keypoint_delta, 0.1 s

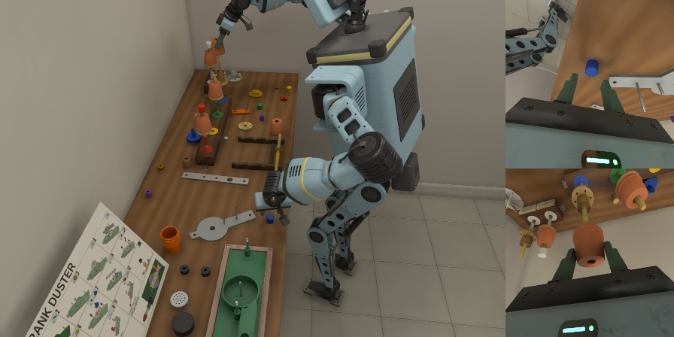R -157 733 1659, -46 88 5, -11 0 -99, 52. L 40 1005 950, -6 91 40, -99 0 -14, 44. Base. Camera 1877, -1 65 76, 100 2 0

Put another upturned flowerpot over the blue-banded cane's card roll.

R501502500499499496499499505 L500500500 B500500500
